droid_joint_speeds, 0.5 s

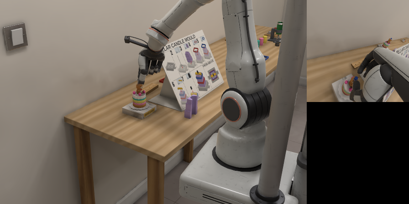R joints 27 10 119 -43 19 66, 588 -282 147, 19 11 -98, 49 -87 0, 13, tips 24 42 154, 25 91 157, 9 61 105, -14 57 93, -31 55 85. Torso joints 494. Base. Camera -162 971 744, 43 -79 -43, -88 -48 0

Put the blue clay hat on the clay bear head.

[0.25, -0.35, 0.21, 1.09, -0.11, -1.08, 0.91, 0.000, 0.000, 0.000, 0.000, 0.000, 0.000, 0.000, 0.000, 0.000, 0.000, -0.001, 0.002, 0.000, 0.000, 0.000, 0.000, 0.000, 0.000, 0.000]
